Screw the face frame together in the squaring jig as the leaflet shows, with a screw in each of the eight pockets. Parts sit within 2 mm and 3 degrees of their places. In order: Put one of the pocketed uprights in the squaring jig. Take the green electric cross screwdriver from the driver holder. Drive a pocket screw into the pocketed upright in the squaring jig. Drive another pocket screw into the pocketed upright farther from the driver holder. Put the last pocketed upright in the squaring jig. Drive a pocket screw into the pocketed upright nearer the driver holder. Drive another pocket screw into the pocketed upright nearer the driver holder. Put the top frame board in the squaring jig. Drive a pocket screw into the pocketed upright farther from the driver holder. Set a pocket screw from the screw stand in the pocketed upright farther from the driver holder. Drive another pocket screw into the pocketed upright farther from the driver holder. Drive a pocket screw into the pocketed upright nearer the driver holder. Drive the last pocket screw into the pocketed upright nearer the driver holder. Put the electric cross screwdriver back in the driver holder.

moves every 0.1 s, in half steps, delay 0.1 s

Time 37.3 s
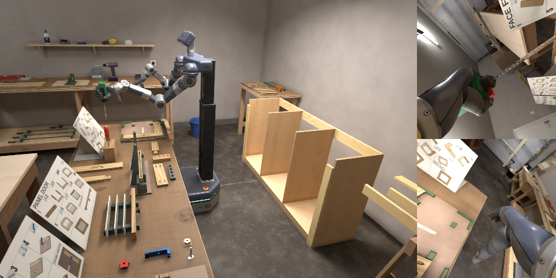C525 R342656819500600500404500474096t515488623i521606624m504606625r487607622l472604602e398652881 L326622654516506401599500516001t516470621i522449623m505457619r488454620l473433608e405652739

hold
B499499500
Lt499472490r500502499l502502500 B494496505
B484490513
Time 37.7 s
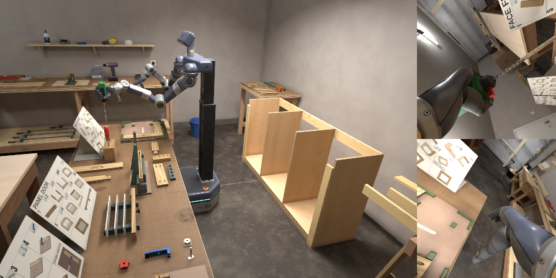C525 R342656819500600500404500474096t515488623i521606624m504606625r487607622l472604602e398652881 L325622654516506401599500516001t516470621i522449623m505457619r488454620l473433608e405652740

R507498503 B473482522
B463475529
B456470535
B451467539
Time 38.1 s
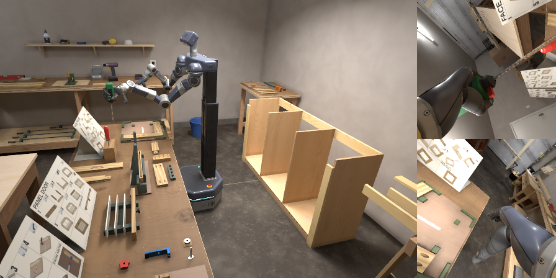C525 R349656820500600500405500468096t515488623i521606624m504606625r487607622l472604602e401652886 L342623655522506403597500522001t516470621i522449623m505457619r488454620l473433609e417652746

B450465541
B452466540
B456469537
B461474531
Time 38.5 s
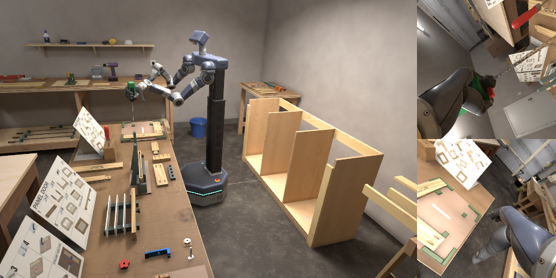C525 R363656827500600500410500456096t515488623i521606624m504606625r487607622l472604602e406652898 L377622662534506406594500534001t516470621i522449623m505457619r488454620l473433609e439652760

B470480524
B480487516
B491494507
hold
